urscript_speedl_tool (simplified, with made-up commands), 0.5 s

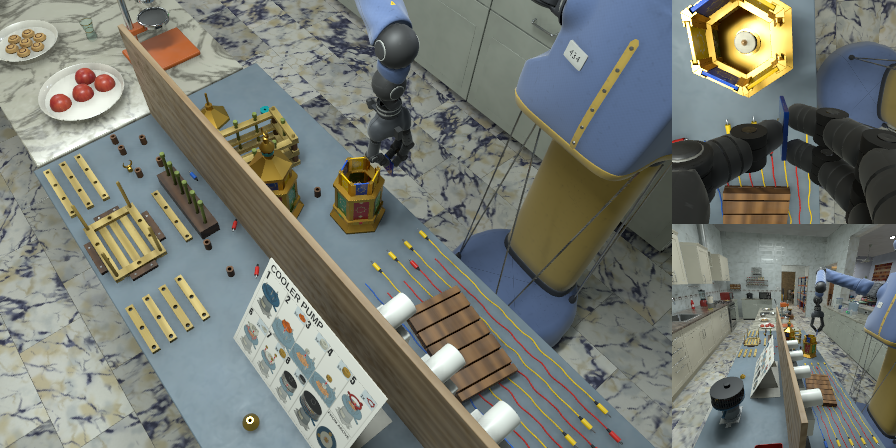R 135 1108 953, 8 100 4, 87 -8 49, 0, tips 0 -11 176, 15 11 178, -15 11 178. Base. Camera 2202, 0 83 56, 100 0 0

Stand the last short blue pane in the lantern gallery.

speedl(in_tool([0.120, -0.006, 0.058, -0.01, 0.02, -0.16]), a=5)
rq_move(255)
set_thumb([0.000, 0.000, 0.000])
set_index([0.000, 0.000, 0.000])
set_middle([0.000, 0.000, 0.000])
set_base([0.000, 0.000, 0.002])
